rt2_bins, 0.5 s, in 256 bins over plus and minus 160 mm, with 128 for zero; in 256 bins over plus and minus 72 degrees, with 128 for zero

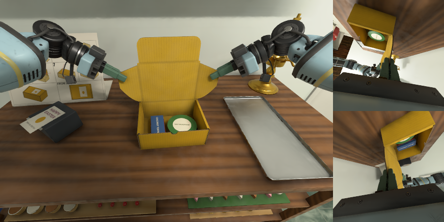R 648 -241 192, 23 78 -58, -95 30 2, 2. L 676 70 193, -3 -82 -58, 100 -2 -2, 2. Base. Head -8 41. Camera 219 -12 428, 74 -11 -66, -14 -99 0

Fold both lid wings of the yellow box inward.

0 123 132 129 119 132 108 254 119 125 128 138 129 154 255 128 128 128 128 128
